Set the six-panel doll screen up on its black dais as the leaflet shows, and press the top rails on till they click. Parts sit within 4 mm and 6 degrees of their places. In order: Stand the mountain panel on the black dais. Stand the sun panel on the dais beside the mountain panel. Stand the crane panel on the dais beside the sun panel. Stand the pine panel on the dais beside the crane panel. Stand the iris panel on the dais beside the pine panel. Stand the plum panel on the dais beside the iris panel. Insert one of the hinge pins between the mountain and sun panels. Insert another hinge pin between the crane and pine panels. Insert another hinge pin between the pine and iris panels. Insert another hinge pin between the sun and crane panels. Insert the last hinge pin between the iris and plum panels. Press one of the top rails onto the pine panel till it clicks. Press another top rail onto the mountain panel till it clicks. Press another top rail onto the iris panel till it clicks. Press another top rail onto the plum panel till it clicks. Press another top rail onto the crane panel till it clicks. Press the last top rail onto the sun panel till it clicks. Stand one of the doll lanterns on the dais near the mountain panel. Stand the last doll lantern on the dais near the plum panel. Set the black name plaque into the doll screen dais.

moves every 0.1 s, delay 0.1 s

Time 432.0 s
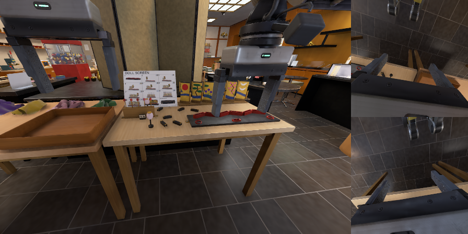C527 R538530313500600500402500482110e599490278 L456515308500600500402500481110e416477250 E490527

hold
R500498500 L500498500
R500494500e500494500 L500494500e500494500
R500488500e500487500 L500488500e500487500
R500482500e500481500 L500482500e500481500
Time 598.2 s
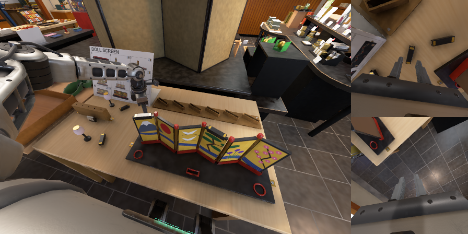C548 R628565286500600500565500576025e629519215 L459616365500600499532500405034e415532315 E516548

L500505499
hold
hold
hold
L501507500
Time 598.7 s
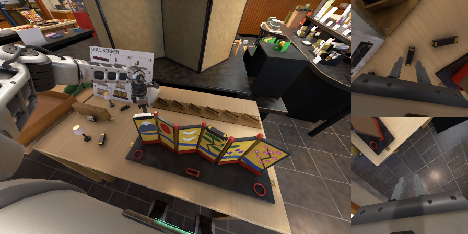C548 R628565286500600500565500576025e629519215 L459618365500600500532500405034e415533316 E516548

L502513500
L502515500
L501514500
L500513500
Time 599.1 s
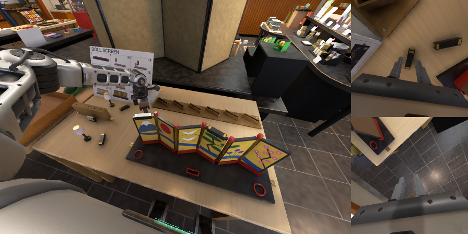C548 R628565286500600500565500576025e629519215 L460622365500600500532500405034e417535316 E516548

L500511499
L500506500
hold
hold
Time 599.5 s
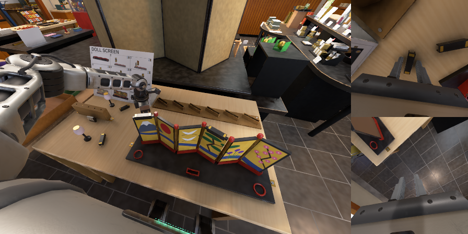C548 R628565286500600500565500576025e629519215 L460627365500600500532500405034e418538317 E516548

L500500500500500500466
hold
hold
hold
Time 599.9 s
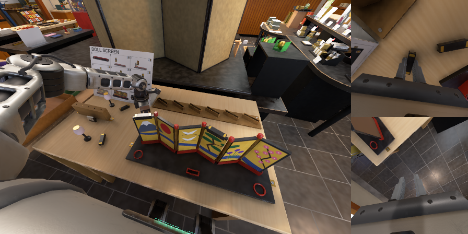C548 R628565286500600500565500576025e629519215 L460627365500600500532500405016e418538317 E516548

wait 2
L500489500
L503477498
L511466495500501500500
L520461490500502500500
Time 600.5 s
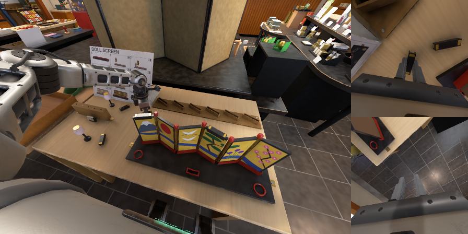C548 R628565286500600500565500576025e629519215 L462618364500600500531500405016e416534316 E516548

L530462485500502500500
L537468481500502500500
L541474480499502500500
L543478479499502500500e522486508
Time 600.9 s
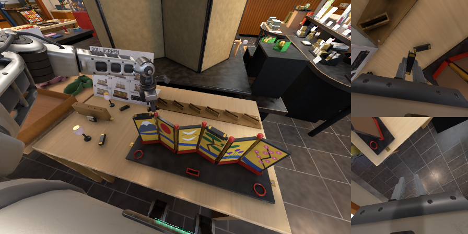C548 R628565286500600500565500576025e629519215 L474605357500600500529500404016e418528317 E516548

L543480478500503500500
L543480478500503500500
L543480478500502500500
L544480479500502500500
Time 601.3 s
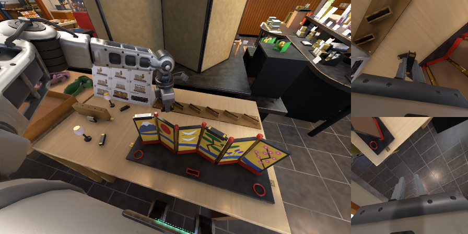C548 R628565286500600500565500576025e629519215 L496595347500600500525500403016e431522321 E516548

L544480478500503500500
L544480478499503500500
L543480479500502500500
L543480479500502499500e536486498
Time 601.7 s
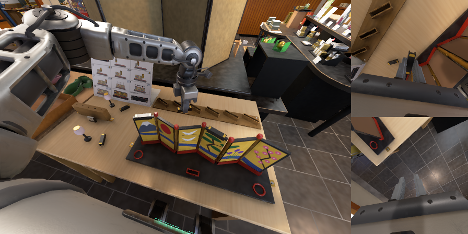C548 R628565286500600499565500576025e629519215 L515586337499600500521500402016e446518322 E516548

L543480478500503499500e537487496
L543479477500503500500
L542479476500503500500
L541479475
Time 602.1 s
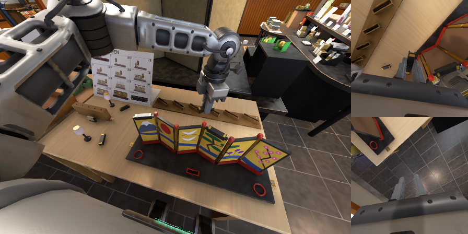C548 R628565286500600499565500576025e629519215 L531578329499600500517500401016e458514321 E516548

L540479474500502500500
L538478472500503500500
L535477469
L530478467500502499500
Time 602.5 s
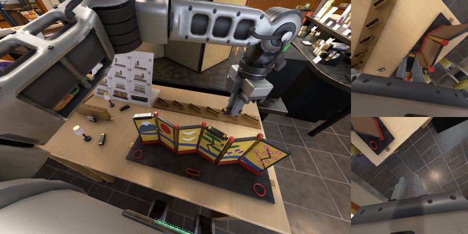C548 R628565286500600500565500576025e629519215 L548569317499600500514500401016e475510315 E516548

L519481470
L508487475500501500500
L500494479
L497503481
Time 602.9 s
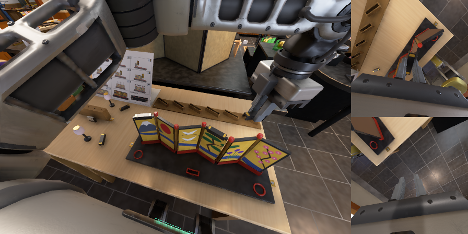C548 R628565286500600500565500576025e629519215 L555562303500600501512501401016e483505309 E516548

L496518486499501500500
L497531491
L498530496
L500522499
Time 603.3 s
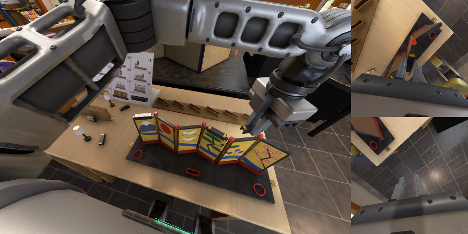C548 R628565286500600500565500576025e629519215 L554572299499600500511500401016e483509311 E516548

L500513500
L500506500
hold
hold
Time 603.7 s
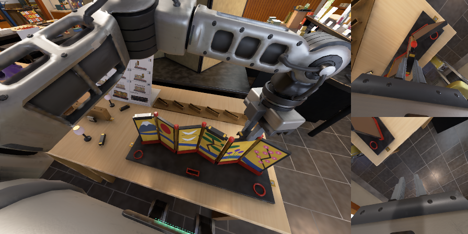C548 R628565286500600500565500576025e629519215 L554575299500600500511500401016e484511311 E516548

hold
L500504500500499500500
L499507500
L499508500
L500508500
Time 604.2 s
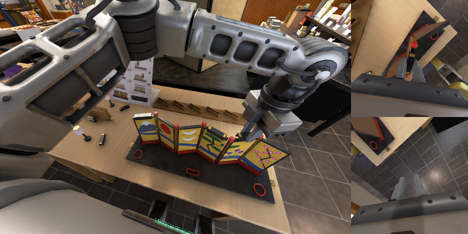C548 R628565286500600500565500576025e629519215 L554577299500600500512500401016e484512312 E516548

L500509500
L500510500
L500511500
L500511499
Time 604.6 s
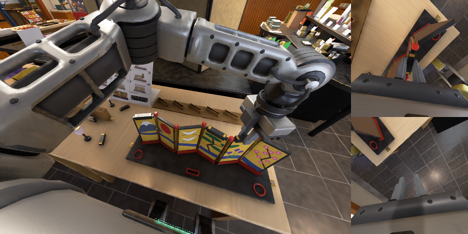C548 R628565286500600500565500576025e629519215 L554581299500600500512500401016e484514312 E516548

L500511500501500500500
hold
L499511501
hold
hold
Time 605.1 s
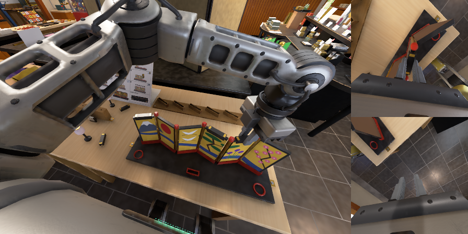C547 R628565286500600500565500576025e629519215 L554581299500600500512500401016e484514312 E516548

L500506501
L500501500500500500515
L500500500
hold
hold
